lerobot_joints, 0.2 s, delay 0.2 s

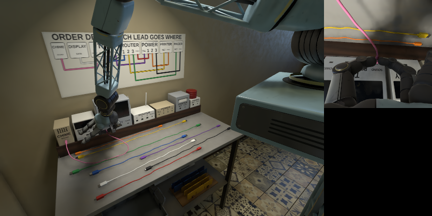R joints -38 68 -19 90 0 1 -47, 837 272 899, 48 -5 -88, 16 99 3, 2, tips 0 -16 158, 30 126 156, 0 10 161, -30 126 155. Torso joints 734. Base. Camera 67 530 1366, 68 -62 -40, -68 -73 -2
{"j1.pos": -37.6, "j2.pos": 67.6, "j3.pos": -19.4, "j4.pos": 89.6, "j5.pos": 0.3, "j6.pos": 1.3, "j7.pos": -47.3, "grip.pos": 1, "thumb_x.pos": 0.0, "thumb_y.pos": -15.9, "thumb_z.pos": 157.7, "index_x.pos": 30.3, "index_y.pos": 125.9, "index_z.pos": 155.7, "middle_x.pos": 0.0, "middle_y.pos": 9.7, "middle_z.pos": 161.2, "ring_x.pos": -30.3, "ring_y.pos": 126.2, "ring_z.pos": 155.5, "t1.pos": 733.8, "forward.pos": 0.0, "left.pos": 0.0, "turn_left.pos": 0.0}

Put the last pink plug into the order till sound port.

{"j1.pos": -36.9, "j2.pos": 67.8, "j3.pos": -19.1, "j4.pos": 88.5, "j5.pos": 0.0, "j6.pos": 2.0, "j7.pos": -47.6, "grip.pos": 0, "thumb_x.pos": 0.0, "thumb_y.pos": 1.2, "thumb_z.pos": 146.9, "index_x.pos": 30.3, "index_y.pos": 125.8, "index_z.pos": 155.8, "middle_x.pos": 0.0, "middle_y.pos": -19.0, "middle_z.pos": 139.4, "ring_x.pos": -30.3, "ring_y.pos": 125.7, "ring_z.pos": 155.8, "t1.pos": 733.9, "forward.pos": 0.0, "left.pos": 0.0, "turn_left.pos": 0.0}
